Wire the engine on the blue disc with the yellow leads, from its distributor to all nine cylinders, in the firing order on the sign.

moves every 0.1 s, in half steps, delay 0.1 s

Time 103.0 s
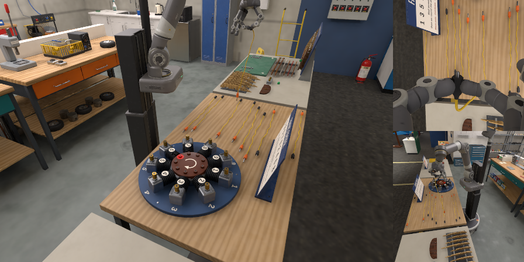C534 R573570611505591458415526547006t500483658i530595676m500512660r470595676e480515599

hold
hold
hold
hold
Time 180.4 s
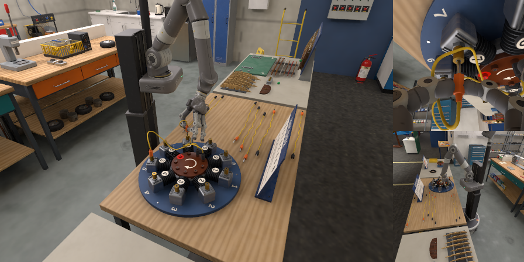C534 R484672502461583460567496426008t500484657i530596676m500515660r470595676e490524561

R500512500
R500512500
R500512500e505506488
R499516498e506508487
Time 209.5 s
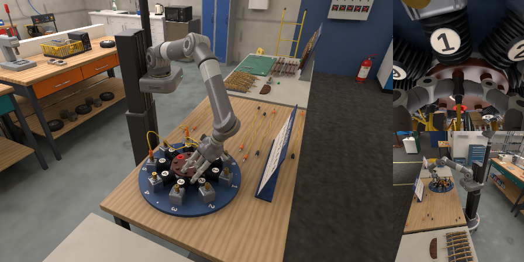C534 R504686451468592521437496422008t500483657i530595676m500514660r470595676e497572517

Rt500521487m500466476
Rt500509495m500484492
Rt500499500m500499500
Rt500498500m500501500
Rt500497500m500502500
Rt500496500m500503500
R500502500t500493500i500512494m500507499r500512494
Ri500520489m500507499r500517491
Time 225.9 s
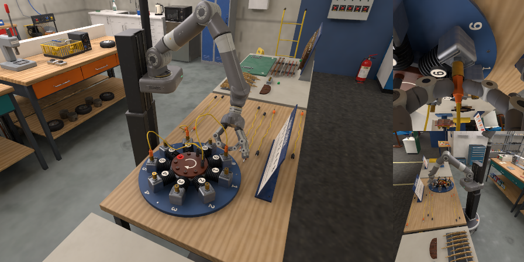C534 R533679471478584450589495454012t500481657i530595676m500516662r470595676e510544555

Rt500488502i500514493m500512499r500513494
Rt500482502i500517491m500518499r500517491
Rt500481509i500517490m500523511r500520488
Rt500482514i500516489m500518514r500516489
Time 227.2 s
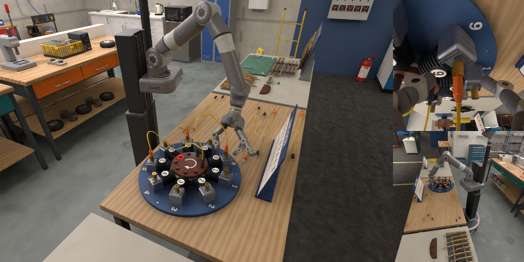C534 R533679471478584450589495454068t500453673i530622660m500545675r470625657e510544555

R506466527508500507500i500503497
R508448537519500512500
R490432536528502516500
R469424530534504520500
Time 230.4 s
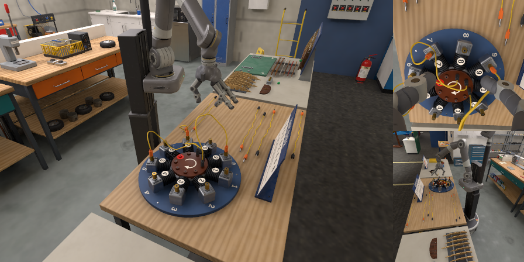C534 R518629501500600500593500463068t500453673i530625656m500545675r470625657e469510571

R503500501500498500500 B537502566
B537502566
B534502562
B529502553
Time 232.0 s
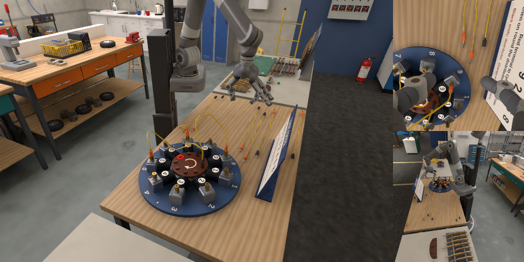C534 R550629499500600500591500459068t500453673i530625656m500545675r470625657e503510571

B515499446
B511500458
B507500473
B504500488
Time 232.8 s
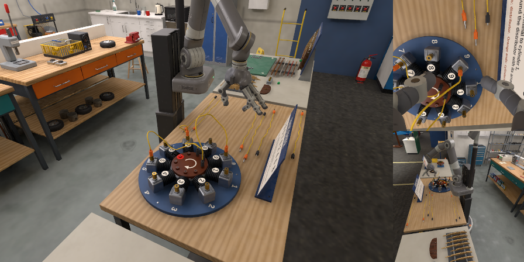C534 R541629488500600500584500447068t500453673i530625656m500545675r470625657e505511566

R509484516500498500500t500503496m500496495 B500500500
R518470536t500508491m500488485
R530486565500496500500t500512485m500488486
R540512587500492500500t500511488m500490491
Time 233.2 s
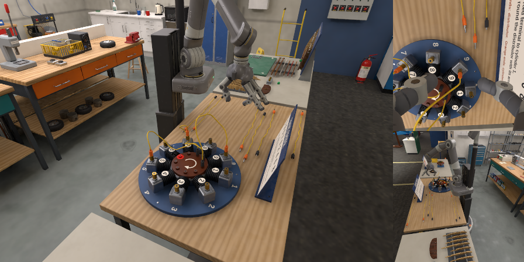C534 R545625496500600500586500448050t500461665i530625656m500534663r470625657e503509572

R544532593500492500500m500491497
R543538592500492500500m500494499
R542540590501492497500t500502500m500495500
R542542590501494497500t500504502m500496500
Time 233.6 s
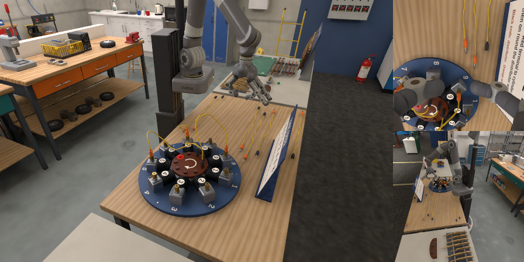C534 R555633517500600500589499454034t500468656i530625656m500526660r470625657e501508578

R542542590500494500500t500506501
R545542590502492499500i500498501m500496498
R545542590502492499500t500511495i500494505m500485492r500497503
R542542590501492497500t500500499i500500501m500498500r500500499
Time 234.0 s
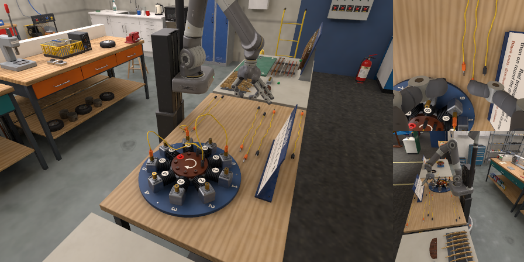C534 R565643537500600499591500458021t500475657i530623658m500519658r470624658e504508580

R542542590501492497500t500507497i500498502m500488495r500498502
R542542590501492497500t500498503i500503498m500508505r500502498
R542542590502492499500m500507503
R542540590502492499500
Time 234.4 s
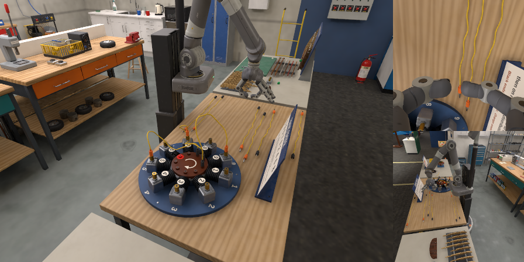C534 R574652557501600499593499464018t500477657i530624657m500519659r470623659e511509579

R544540589501494497500r500503497
R545542590501494497500t500499500
R545542590501492497500
R542542590501492497500
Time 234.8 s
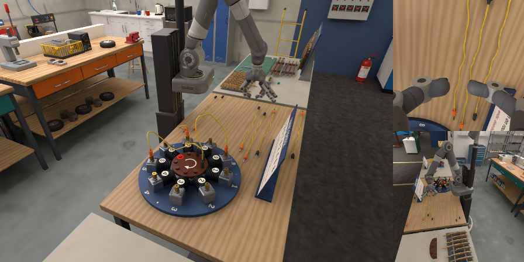C534 R584662577502600499595498469023t500476658i530625657m500522660r470622659e524513581

R542540590501492497500
R542540590502492499500
R542542590502492499500
R543542587501492497500
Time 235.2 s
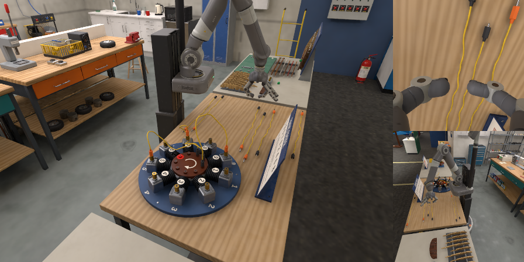C534 R593671597502600499597498475024t500475658i530625657m500522660r470622659e539519587

R542544585501492497500
R541546581501494497500
R541554574501494497500
R538558563502494499500
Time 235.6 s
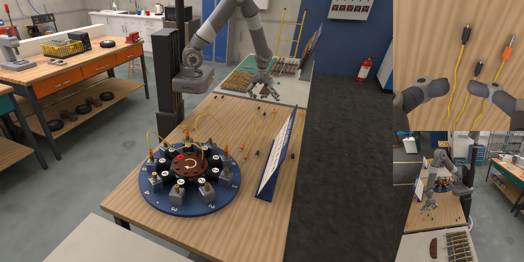C534 R602682615503600499598497480024t500475658i530625657m500522660r470622659e552529597

R529556543
R520546523
R510526508501500497500
hold
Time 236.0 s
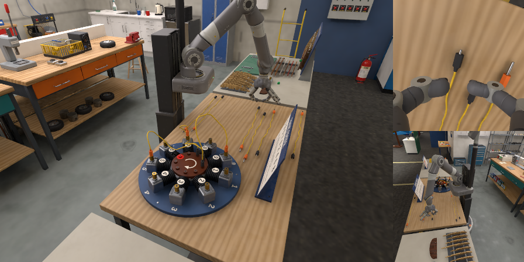C534 R608692622503600499598497481024t500475658i530625657m500522660r470622659e560537602

hold
hold
hold
hold
R501514504500506500500
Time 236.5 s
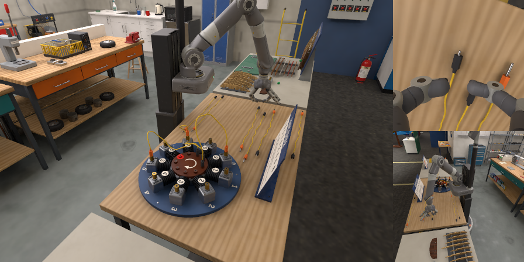C534 R607692622504600499598496481024t500475658i530625657m500522660r470622659e560537602

R501530509500516500500
R505542514500522500500
R506548515500526500500e527538525
R503544512500520500500
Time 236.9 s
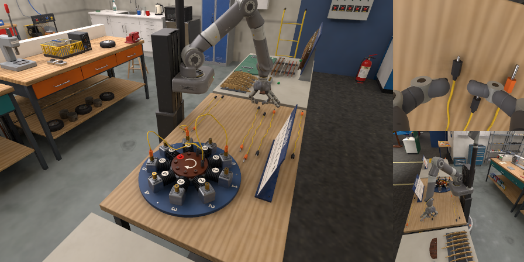C534 R608699624503600499595497469024t500475658i530625657m500522660r470623659e565543607

R502536506500510500500
R499524503
R498514501
R500506500
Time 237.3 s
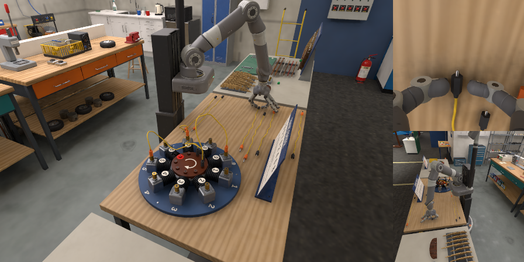C534 R608706626503600499592497462024t500475658i530625657m500522660r470623659e568548610

Rr500502498
Rr500502498
Rt500505500m500496500
hold
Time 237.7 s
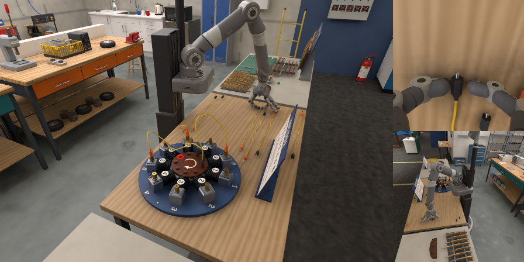C534 R608707626503600499592497462023t500476658i530625657m500522660r470623659e568548610

Rm500495500
Rt500504500m500495500
Rm500495500
Rt500503500m500495500
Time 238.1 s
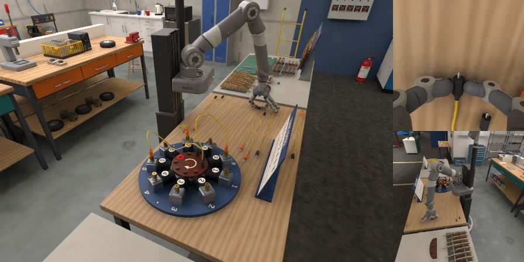C534 R608707626503600499592497462012t500481658i530625657m500516660r470623659e568548610

Rt500499499m500498499r500501499
Rt500501498i500497502m500496497r500499501
Ri500495504r500497502
Rt500504498i500495504m500495498r500496503
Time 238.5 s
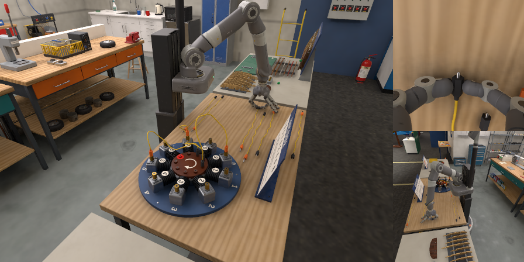C534 R608707625503600499592497462011t500481657i530622660m500515659r470622660e568548610

Rt500503499i500492506m500496499r500496503
Ri500492506r500493506
Ri500493505r500492506
R500500500500502500500i500495503r500494504
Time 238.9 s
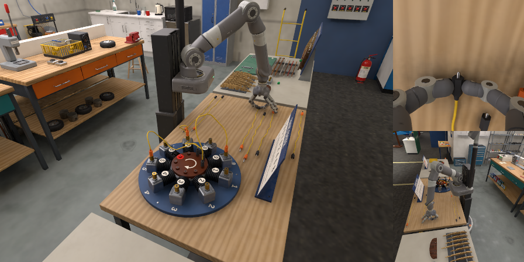C534 R608706625503600498592496462010t500481657i530613666m500514659r470619662e567548610

R500496500t500503499r500497502
R499486498r500496503
R499444496502500503500r500496503
R497400492502504506500t500503499i500499501m500496498r500495503
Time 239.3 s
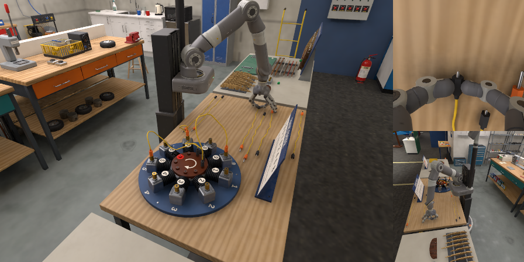C534 R608701625502600499592497461008t500482657i530610667m500514659r470613666e565544608

R491382472500512507500i500497502m500495498r500496502
R486386451497522507500t500504499i500495503m500494498r500495503
R481394438497530507500t500504498i500494504m500493497r500494504
R479398430496534508500t500505498i500494504m500492496r500493504
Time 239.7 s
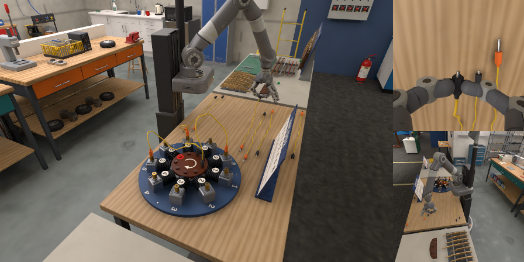C534 R605676616498600498585500448008t500483657i530606670m500513660r470607670e550528599

R478398425494534509500t500506497i500493504m500491495r500493504
R477398424497534509500i500493504r500494503
R478400425497534509500i500494503m500490495r500494503
R478400425497534509500
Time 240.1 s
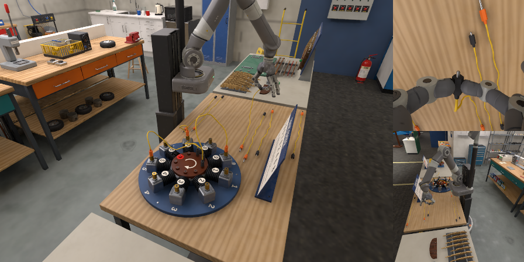C534 R600654599492600497569503427007t500483657i530598675m500513660r470599674e534517593

R478398425497534509500i500497501r500496502
R477398424497534509500
R477400424497536509500
R478400425497536509500
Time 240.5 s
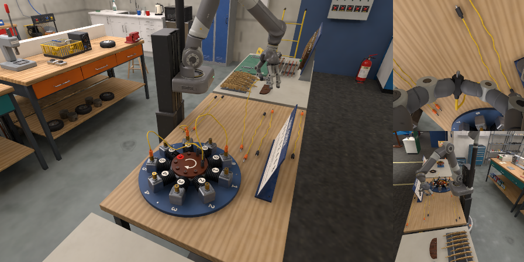C534 R595632583486599498547505412007t500483658i530595676m500513660r470596676e521511589

R478398425498534511500
R478398425498534511500
R479398423500534510500
R479398423501534509500
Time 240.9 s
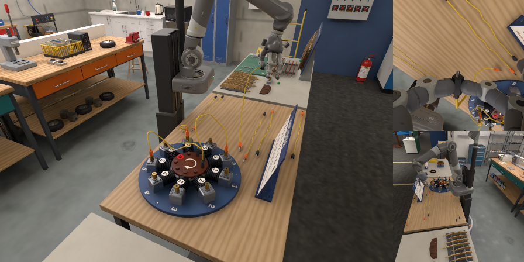C534 R590609567480598502522507403007t500483658i530595676m500513660r470595676e512509586

R477400421501534509500
R478406418501536509500
R480422407499538503500
R482442391496538498500
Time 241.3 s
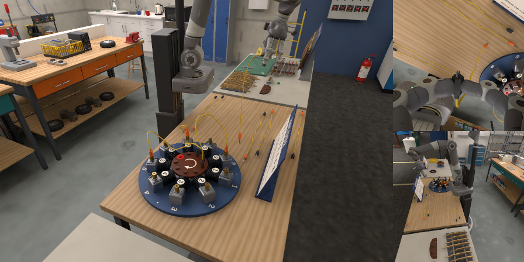C534 R585589549479597509495508400007t500483658i530595676m500513660r470595676e510509583

R482472382494534492500
R481504377492530488500
R473534385492522491500
R464556394493514493500
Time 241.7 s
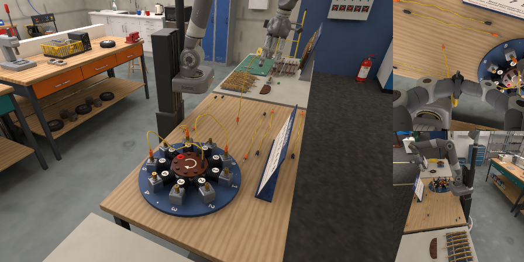C534 R580589523487599509473505404007t500483658i530595676m500513660r470595676e512510578

R458570403494506495500
R453578411494502495500
R453582413
R453582413497500495500
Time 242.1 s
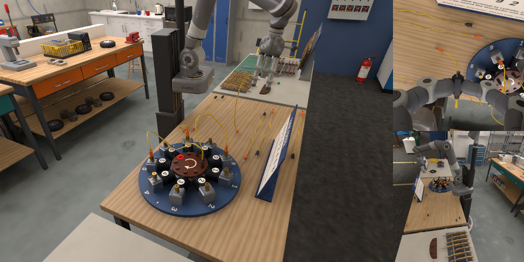C534 R570605503491599507470504405007t500483658i530595676m500513660r470595676e517512572

R453582413495500493500
R451580415
R451580415495500496500
R455582412495498496500
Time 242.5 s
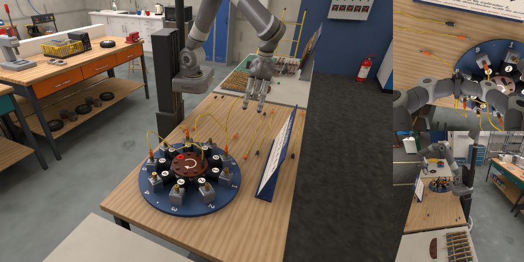C534 R560623484494600505470503405007t500483658i530595676m500513660r470595676e523516561

R453582413495500496500
R453582413495500496500
R451580415494500495500
R454580415
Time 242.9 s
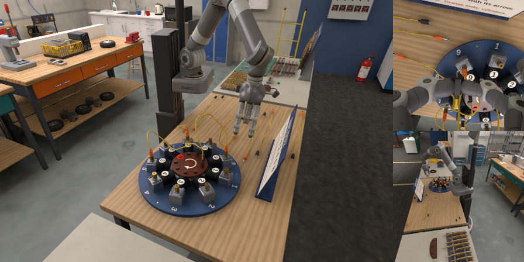C534 R550641464497600503470502405007t500483658i530595676m500513660r470595676e528525546

R455582417495500496500
R457582420495500496500
R461582429495500496500
R468580439
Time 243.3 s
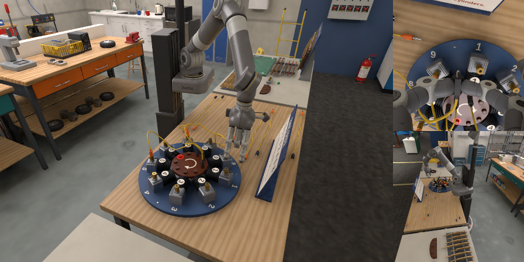C534 R540659447499600502470501405007t500483658i530595676m500513660r470595676e529538529

R475578449
R480576456
R486562469
R491546480
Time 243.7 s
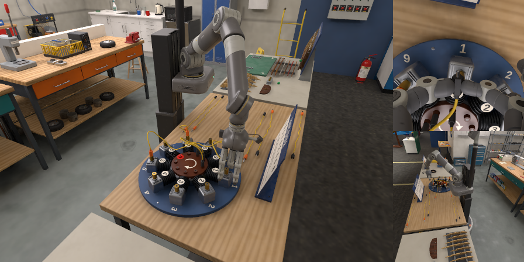C534 R535675437499600501470501405007t500483658i530595676m500513660r470595676e529550518

R496524491
R499508498
hold
hold
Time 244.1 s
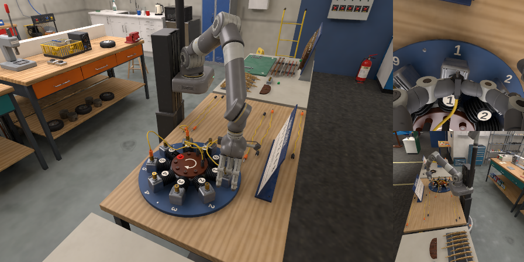C534 R535678436499600500470500405007t500483658i530595676m500513660r470595676e529552516

R501504502499498498500
R499510503
R499512503499500498500
R499514503
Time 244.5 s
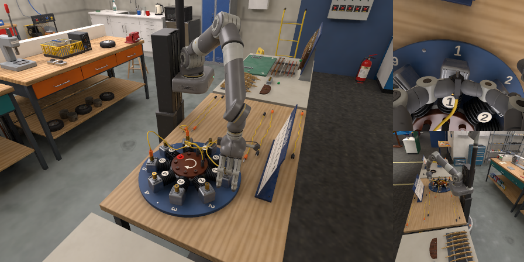C534 R535680436500600500471500404007t500483658i530595676m500513660r470595676e528552516

R498516501
R498518501
R497522502
R497524502t500505499i500499500m500488494r500499500
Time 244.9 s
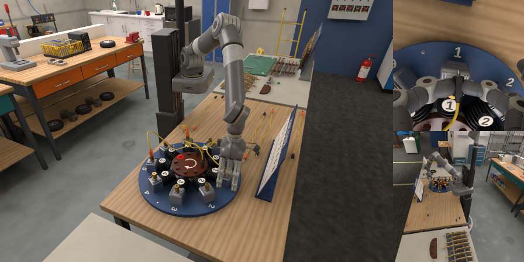C534 R535682436501600499471499404009t500483657i530595676m500515660r470595676e529553515

R495522503
R495516503
hold
hold
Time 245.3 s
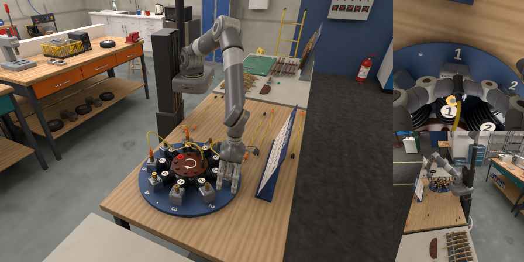C534 R535685436500600500471500404009t500482658i530594676m500515660r470594676e529555514

hold
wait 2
Rt500508496i500503499m500485491r500503499
Rt500516491i500506498m500474482r500506497
Rt500524484m500464470r500505498
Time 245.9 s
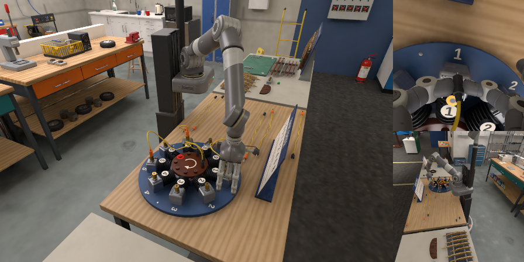C534 R535685436500600499471500404009t500482658i530596676m500514660r470596676e529555514

Rt500524484i500501500m500463470r500501500
R501496502i500497501r500498501
R506486498i500496502r500496502
R508454497i500497501
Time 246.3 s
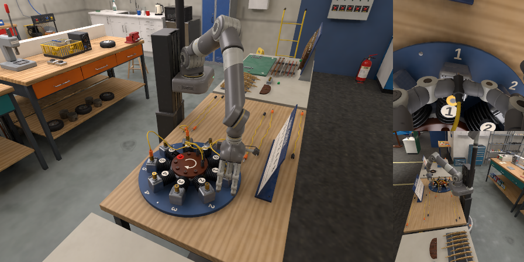C534 R535684436500600500471500404008t500483658i530597675m500514659r470598675e529554515

R506422498i500498501r500498501
R503406501
R503404501
R502406499
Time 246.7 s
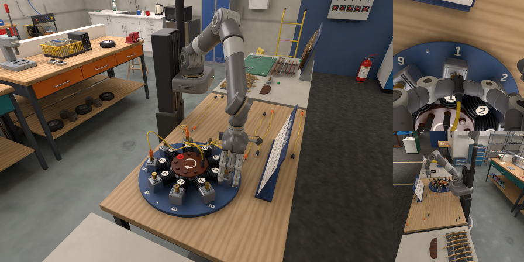C534 R536667436501600499471499404008t500483658i530595676m500514660r470596676e527545521

R497408499501504502500
R479412505502516503500
R460422508503532505500
R437450511503548508500
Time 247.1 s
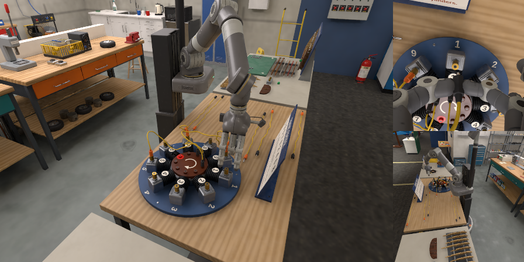C534 R533647437499600499462499407008t500483658i530595676m500514660r470595676e525537528

R421478513504558509500
R415494514506564508500
R415502514508564509500
R415506514510562508500
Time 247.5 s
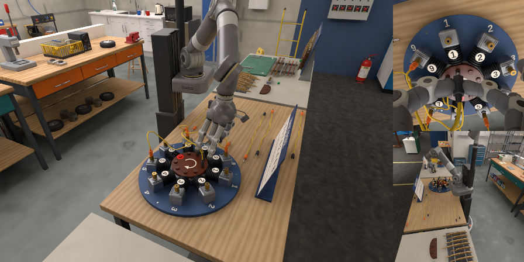C534 R516642440494600504425498434008t500483658i530595676m500514660r470595676e525536528

R419514512511562509500
R430536511516554509500e488538457
R448560509517540508500
R469578504519522506500
